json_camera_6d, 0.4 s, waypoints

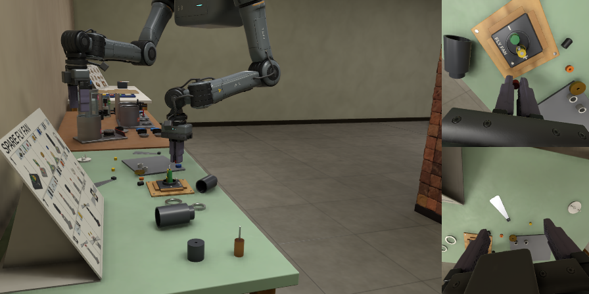R -471 -136 1284, -3 97 23, -61 -20 76, 94. L -152 40 1323, -4 97 24, -92 -12 36, 12. Base. Camera 438, 3 -97 -23
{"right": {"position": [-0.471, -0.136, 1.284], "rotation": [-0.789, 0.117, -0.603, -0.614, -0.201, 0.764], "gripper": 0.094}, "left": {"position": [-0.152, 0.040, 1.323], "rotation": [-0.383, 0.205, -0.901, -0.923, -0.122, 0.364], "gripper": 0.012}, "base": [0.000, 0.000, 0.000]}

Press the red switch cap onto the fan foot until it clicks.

{"right": {"position": [-0.471, -0.136, 1.284], "rotation": [-0.789, 0.117, -0.603, -0.614, -0.200, 0.764], "gripper": 0.094}, "left": {"position": [-0.152, 0.075, 1.312], "rotation": [-0.454, 0.193, -0.870, -0.890, -0.129, 0.437], "gripper": 0.000}, "base": [0.000, 0.000, 0.000]}
